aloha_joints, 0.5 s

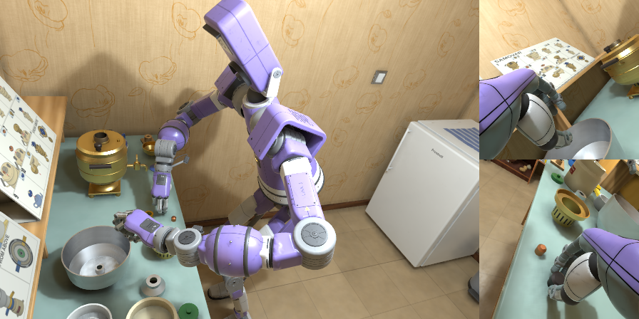R joints 58 43 -64 118 52 -55 -10, 368 -31 22, 0 0 -100, 29 96 0, 17, tips 15 30 124, 24 63 125, 7 63 125, -10 40 61. L joints 48 78 -41 110 165 -16 -96, 509 233 201, 46 -45 -77, -54 54 -64, 34, tips 15 -23 124, 24 -71 125, 6 -71 125, -10 -40 66. Torso joints 420. Base. Camera 527 893 909, -35 -75 -56, -93 32 16
[0.832, 1.365, -0.711, 1.918, 2.876, -0.283, -1.682, 0.35, 0.015, -0.023, 0.124, 0.024, -0.071, 0.125, 0.006, -0.071, 0.125, -0.010, -0.040, 0.066, 1.020, 0.751, -1.122, 2.056, 0.914, -0.957, -0.182, 0.18, 0.015, 0.030, 0.124, 0.024, 0.063, 0.125, 0.007, 0.063, 0.125, -0.010, 0.040, 0.061, 0.420, 0.000, 0.000, 0.000]

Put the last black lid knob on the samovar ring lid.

[0.832, 1.365, -0.712, 1.918, 2.875, -0.282, -1.682, 0.35, 0.015, -0.023, 0.124, 0.024, -0.071, 0.125, 0.007, -0.072, 0.125, -0.010, -0.040, 0.066, 1.098, 0.795, -1.063, 2.168, 0.992, -1.068, -0.120, 0.03, 0.017, 0.047, 0.119, 0.022, 0.055, 0.122, 0.006, 0.055, 0.121, -0.010, 0.042, 0.056, 0.420, 0.000, 0.000, 0.000]
